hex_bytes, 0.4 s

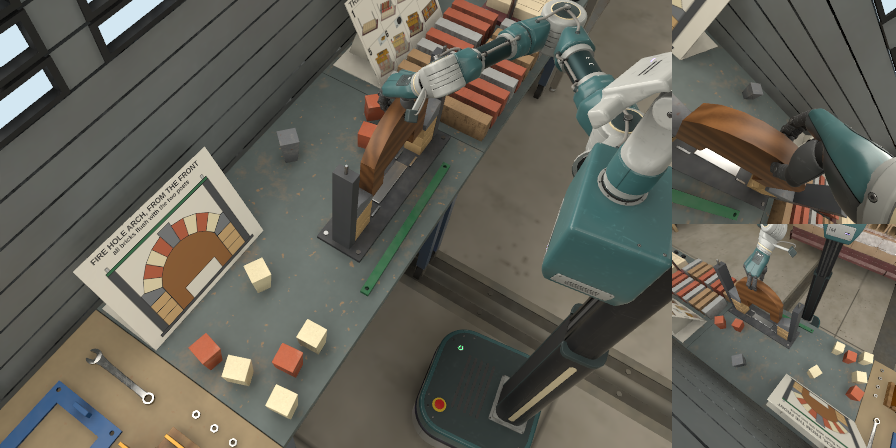R 156 1040 940, 12 98 18, -83 0 55, 34, tips 15 22 124, 24 71 126, 6 71 126, -10 43 56, -22 41 51. Base. Camera 1369, 0 86 51, 100 -1 0

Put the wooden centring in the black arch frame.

8097FD87E800800800CC0800800800800800800800800800800800800800800800800800800
